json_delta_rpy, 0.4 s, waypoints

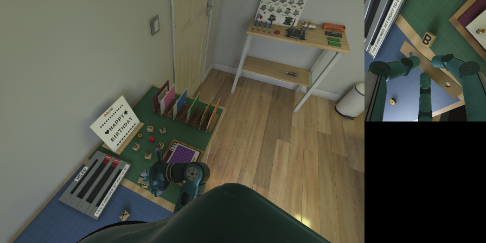R 308 -158 106, 39 21 -89, -81 -38 -45, 22, tips 0 -19 153, 17 10 153, -17 10 153. Base. Head -52 52. Camera 77 -59 768, 39 -49 -78, -78 -62 0

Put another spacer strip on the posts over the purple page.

{"arm": {"position": {"x": -26.5, "y": -84.3, "z": -14.4}, "rotation": {"roll": -0.5, "pitch": -2.3, "yaw": -11.9}, "grip": 0.05, "thumb": {"thumb_x": 0.0, "thumb_y": 0.1, "thumb_z": -0.1}, "index": {"index_x": -8.5, "index_y": -5.0, "index_z": -3.5}, "middle": {"middle_x": 7.4, "middle_y": -4.0, "middle_z": -3.5}}, "base": {"forward": -0.1, "left": 0.0, "turn_left": 0.0}}
